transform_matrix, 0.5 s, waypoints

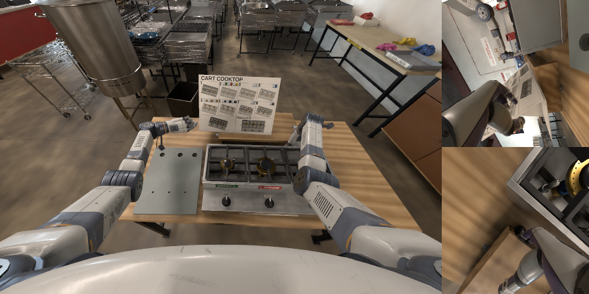R 708 -420 880, 80 -3 -60, -60 2 -80, 96, tips 15 -12 123, 21 98 126, 4 107 125, -12 107 122, -28 104 102. L 730 159 966, 82 -48 -32, 41 88 -25, 18, tips 15 -24 124, 15 -70 125, 7 -43 74, -10 -40 66, -22 -39 60. Base. Head 0 52. Camera 125 0 1524, 62 0 -79, 0 -100 0
right matrix: -0.036 -0.602 0.798 0.708 -0.999 0.020 -0.030 -0.420 0.002 -0.798 -0.602 0.880; gripper: 0.096; thumb: 0.015 -0.012 0.123; index: 0.021 0.098 0.126; middle: 0.004 0.107 0.125; ring: -0.012 0.107 0.122; little: -0.028 0.104 0.102
left matrix: -0.400 0.412 0.819 0.730 -0.074 0.876 -0.477 0.159 -0.913 -0.252 -0.320 0.966; gripper: 0.018; thumb: 0.015 -0.024 0.124; index: 0.015 -0.070 0.125; middle: 0.007 -0.043 0.074; ring: -0.010 -0.040 0.066; little: -0.022 -0.039 0.060
base: 0.000 0.000 0.000
head: 0.001 0.906

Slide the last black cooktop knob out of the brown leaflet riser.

right matrix: -0.035 -0.685 0.727 0.705 -0.999 0.025 -0.024 -0.420 -0.002 -0.728 -0.686 0.875; index: 0.021 0.105 0.124; ring: -0.013 0.107 0.122; little: -0.028 0.105 0.102
left matrix: -0.399 0.412 0.819 0.730 -0.077 0.875 -0.477 0.159 -0.914 -0.253 -0.318 0.966; thumb: 0.015 -0.023 0.124; index: 0.015 -0.070 0.126; middle: 0.006 -0.043 0.074; ring: -0.010 -0.040 0.065; little: -0.021 -0.039 0.060
